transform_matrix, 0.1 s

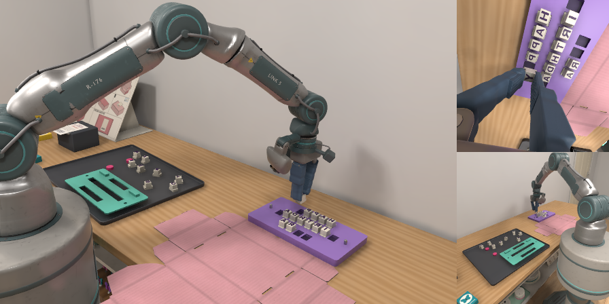R 685 -181 835, -2 0 -100, -99 -16 1, 16. Base. Camera -66 -869 1371, 55 74 -38, 81 -59 2
matrix: 0.155 -0.988 -0.016 0.685 -0.988 -0.155 0.004 -0.181 -0.007 0.015 -1.000 0.835; gripper: 0.016
base: 0.000 0.000 0.000

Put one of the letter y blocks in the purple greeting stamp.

matrix: 0.149 -0.989 -0.009 0.687 -0.989 -0.149 -0.003 -0.184 0.001 0.009 -1.000 0.825; gripper: 0.000
